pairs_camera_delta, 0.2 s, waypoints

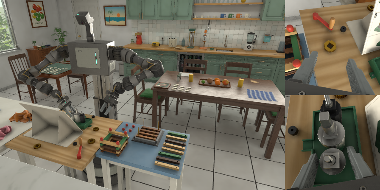R -585 155 1613, 61 77 20, -21 40 -89, 53. L -283 123 1402, -52 84 -14, -66 -29 69, 53. Base. Camera 880, -1 -92 -40

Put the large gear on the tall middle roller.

R: position x=-4 y=-16 z=-7 rotation rx=-0.3 ry=+0.7 rz=+0.5 | L: position x=-12 y=+22 z=-2 rotation rx=+0.0 ry=-0.2 rz=-0.1 grip=+20 | base forward=+0 left=+0 turn_left=+0.0
